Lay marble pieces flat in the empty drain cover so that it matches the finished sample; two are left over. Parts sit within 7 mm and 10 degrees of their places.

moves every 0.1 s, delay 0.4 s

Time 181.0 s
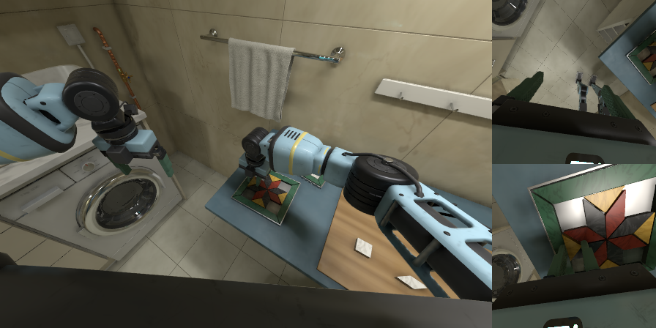C549 R511638351499600500584501446027e567567300 L437589325500600500600501494110e374545281

R500500500500500500504
R500497500
R500490499
R504483497
R511478492e521486502
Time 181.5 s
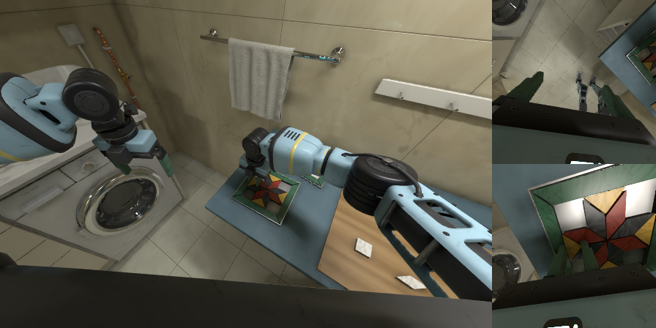C549 R511638351499600500584501446034e567567300 L437589325500600500600501494110e374545281

R521482484
R532491477
R539499472
R540500471
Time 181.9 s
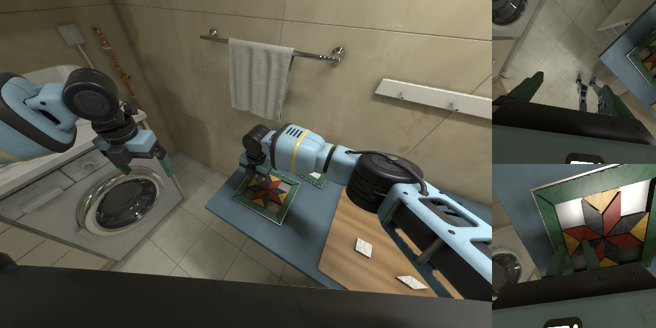C549 R513632349499600501584501446031e572564300 L437589325500600500600500494110e374545281

R539500470e546497484
R539500470499501499500e544495482
R540500471e542496479
R540501471e541497475
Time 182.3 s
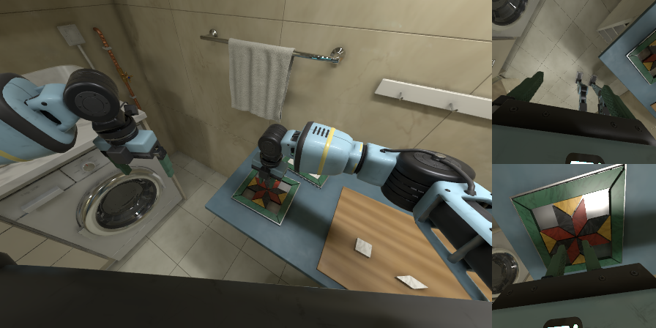C549 R528630338499600501584502446031e593563296 L437589325500600500600500494110e374545281

R540501471500501500500e540497472
R540501470e538496470
R539500471e536495468
R539500472e534494466
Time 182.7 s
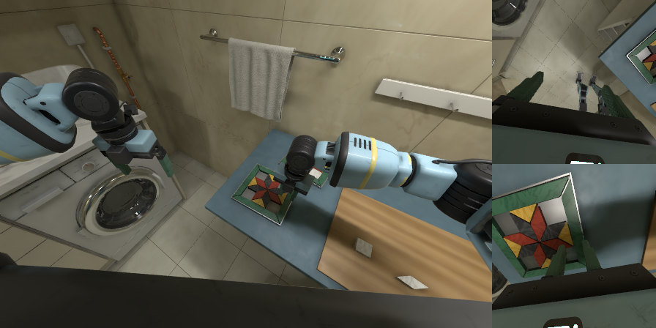C549 R546629325500600501584501446031e612561286 L437589325500600500600500494110e374545281

R539500471e532493463
R539500471e530494460
R540500471499501500500e527492458
R539501470e525490456
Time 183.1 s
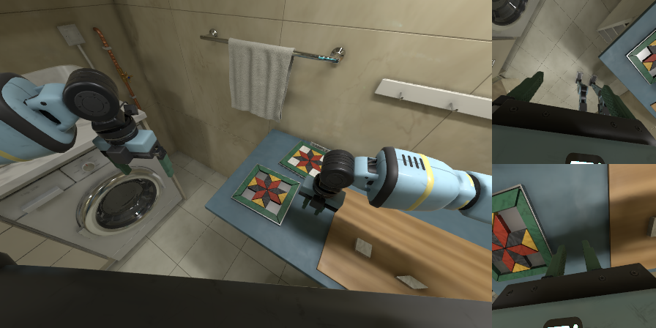C549 R561629314500600502583501445031e628559272 L437589325500600500600500494110e374545281

R537500472
R534502474
R528504480
R519507486
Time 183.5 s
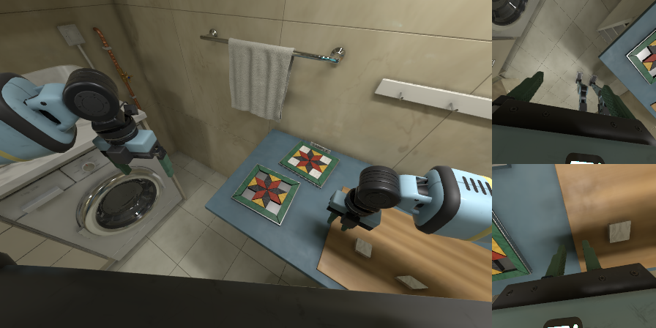C549 R579630301499600501583501444031e640555253 L437589325500600500600500494110e374545281

R511506492
hold
R501501500
hold
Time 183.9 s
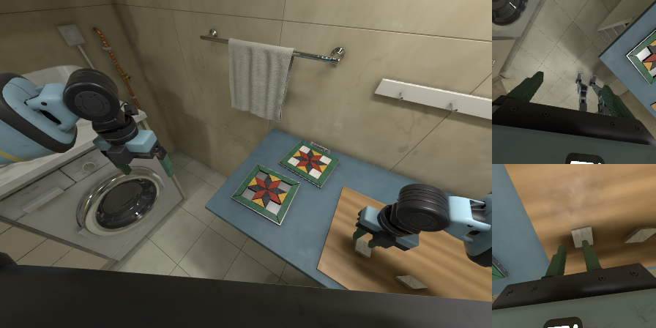C549 R593631290499600501583501444031e646553238 L437589325500600500600500494110e374545281

hold
hold
R500500500500501500522
hold
